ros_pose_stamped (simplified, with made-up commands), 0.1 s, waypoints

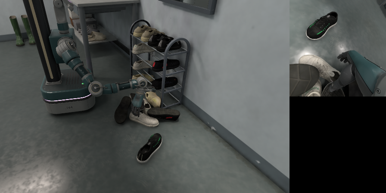R 537 -406 131, 19 24 -95, -60 -74 -31, 93, tips 10 -8 124, 21 101 126, 4 99 125, -13 100 122, -28 98 106. Base. Camera 270 -1539 1057, 21 80 -57, 97 -24 2
pose: {position: {x: 0.5371, y: -0.4065, z: 0.1307}, orientation: {x: -0.931, y: 0.330, z: -0.049, w: 0.148}}
gripper: {position: 0.0926}
thumb: {thumb_x: 0.0101, thumb_y: -0.0079, thumb_z: 0.1238}
index: {index_x: 0.0214, index_y: 0.1008, index_z: 0.1255}
middle: {middle_x: 0.0041, middle_y: 0.0986, middle_z: 0.1252}
ring: {ring_x: -0.0130, ring_y: 0.0996, ring_z: 0.1219}
little: {little_x: -0.0276, little_y: 0.0982, little_z: 0.1055}
base: {forward: 0.0000, left: 0.0000, turn_left: 0.000}

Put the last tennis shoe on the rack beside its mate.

pose: {position: {x: 0.5387, y: -0.3979, z: 0.0925}, orientation: {x: -0.932, y: 0.328, z: -0.047, w: 0.146}}
gripper: {position: 0.0956}
thumb: {thumb_x: 0.0146, thumb_y: -0.0094, thumb_z: 0.1238}
index: {index_x: 0.0214, index_y: 0.1031, index_z: 0.1247}
middle: {middle_x: 0.0041, middle_y: 0.1030, middle_z: 0.1252}
ring: {ring_x: -0.0130, ring_y: 0.1039, ring_z: 0.1218}
little: {little_x: -0.0277, little_y: 0.1028, little_z: 0.1032}
base: {forward: 0.0001, left: -0.0002, turn_left: 0.001}
